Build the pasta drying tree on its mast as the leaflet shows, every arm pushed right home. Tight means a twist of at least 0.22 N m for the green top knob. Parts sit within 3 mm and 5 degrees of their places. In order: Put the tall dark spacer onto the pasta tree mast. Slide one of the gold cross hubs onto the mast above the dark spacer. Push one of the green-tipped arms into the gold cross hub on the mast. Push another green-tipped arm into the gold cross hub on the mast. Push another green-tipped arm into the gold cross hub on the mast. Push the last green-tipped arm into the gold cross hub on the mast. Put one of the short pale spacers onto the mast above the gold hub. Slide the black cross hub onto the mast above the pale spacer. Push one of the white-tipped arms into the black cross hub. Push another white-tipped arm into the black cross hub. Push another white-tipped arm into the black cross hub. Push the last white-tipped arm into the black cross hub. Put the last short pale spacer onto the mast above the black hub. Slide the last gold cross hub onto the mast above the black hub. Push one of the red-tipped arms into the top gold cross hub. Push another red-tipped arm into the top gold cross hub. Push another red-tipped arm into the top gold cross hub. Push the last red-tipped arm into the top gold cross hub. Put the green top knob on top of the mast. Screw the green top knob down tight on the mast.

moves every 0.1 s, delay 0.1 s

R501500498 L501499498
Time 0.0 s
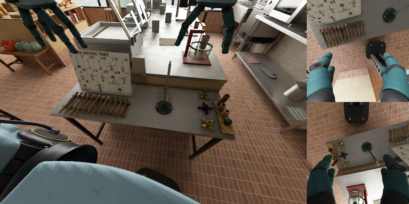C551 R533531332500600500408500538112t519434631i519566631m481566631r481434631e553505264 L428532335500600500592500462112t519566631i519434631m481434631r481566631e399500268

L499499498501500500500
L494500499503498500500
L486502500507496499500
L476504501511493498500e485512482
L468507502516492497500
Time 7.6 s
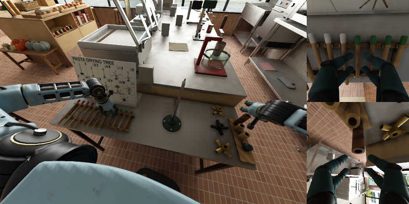C551 R629612325547572551426500568045t519470631i519530631m481530631r481470631e620545227 L432635337500600500597500476020t519518631i519482631m481482631r481518631e382550287

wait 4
R500499498 L500500500
hold
hold
hold
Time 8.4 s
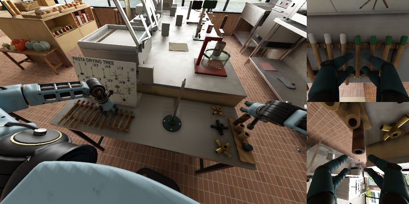C551 R629612325547572551426500568045t519470631i519530631m481530631r481470631e620545227 L432635337500600500597500476020t519518631i519482631m481482631r481518631e382550287

R499503499
R498508499
R498514499
R498517499t500505500i500495500m500495500r500505500
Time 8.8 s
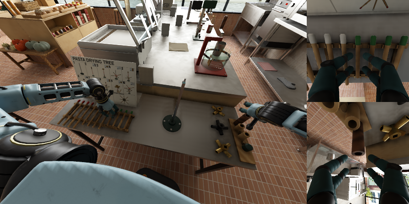C551 R628615325547572551426500568045t519470631i519530631m481530631r481470631e620546228 L432635337500600500597500476020t519518631i519482631m481482631r481518631e382550287

R499516499
R499513498t500505500i500495500m500495500r500505500
R500507499t500505500i500495500m500495500r500506500
Rt500505500i500494500m500494500r500506500
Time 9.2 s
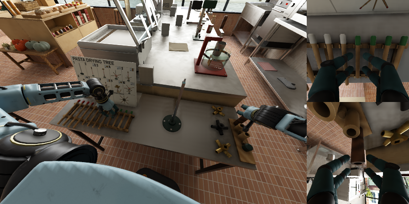C551 R628620325547572551427500568034t519476631i519525631m481525631r481475631e620548229 L432635337500600500597500476020t519518631i519482631m481482631r481518631e382550287

R500501499t500505500r500506500
Rt500506500i500494500m500495500r500506500
Rt500501500i500499500m500494500r500506500
Rr500506500
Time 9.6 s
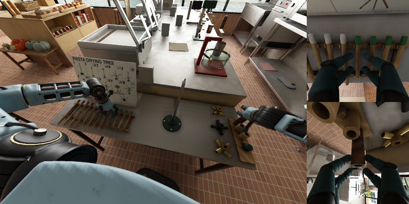C551 R628620325547572551426500568027t519479632i519522632m481519631r481482631e620548230 L432635337500600500597500476020t519518631i519482631m481482631r481518631e382550287

Rt500499499m500495500r500506500
Rm500494500r500506500
Rr500506500
R500499499m500494500r500506500
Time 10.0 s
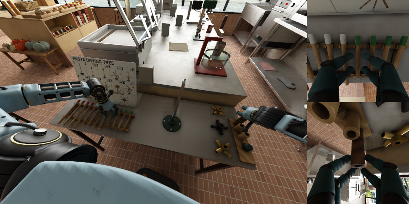C551 R628620325547572551426500568028t519478631i519522632m481513631r481489631e620548229 L432635337500600500597500476020t519518631i519482631m481482631r481518631e382550287

Rm500494500r500506500
Rm500494500r500506500
Rm500494499
Rt500505499i500490497m500492496r500508496
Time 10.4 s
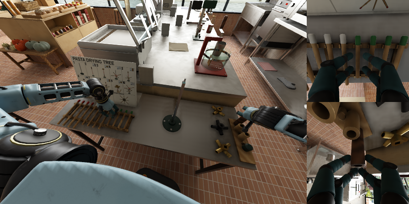C551 R628620325547572551426500568028t519478631i519522632m481508632r481494632e620548229 L432635337500600500597500476020t519518631i519482631m481482631r481518631e382550287

Rt500512496i500480493m500484491r500516490
Rt500516494i500474489m500478486r500523485
Rt500516494
R500498499
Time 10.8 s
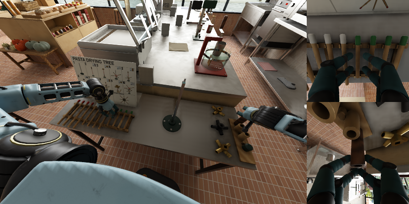C551 R628620325547572551426500568024t519480630i519520631m481506630r481496630e620548229 L432635337500600500597500476020t519518631i519482631m481482631r481518631e382550287

R500493499
R500484499
R498470499500499500500
R495458499500497500500e501484489
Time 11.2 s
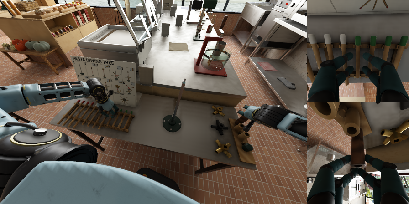C551 R628615325547572551426500568024t519480630i519520631m481506630r481496630e620547228 L432635337500600500597500476020t519518631i519482631m481482631r481518631e382550287

R490446499500492500500
R485439499500488500500
R482435499500485500500
R480434499500484500500
